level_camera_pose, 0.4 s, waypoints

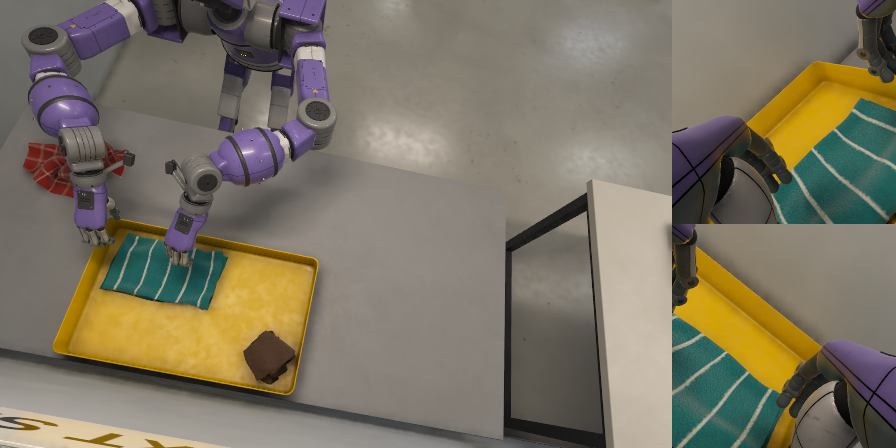R -424 945 332, 0 100 -4, -7 -4 -100, 42, tips 15 18 125, 21 75 125, 4 75 125, -12 76 121. L -248 946 296, -1 100 -3, 41 4 91, 41, tips 15 -19 124, 21 -75 125, 4 -75 125, -12 -75 121. Base. Camera 1882, 11 93 36, 99 -12 0
R394736333500600496493496400042t500500500i500500500m500500500r500500500 L438736324499600497541504591041t500500500i500500500m500500500r500500500 B500500500

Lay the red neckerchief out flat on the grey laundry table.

R389729341500600498512498401042t500499500 L427730331498600499577502564042t500501500
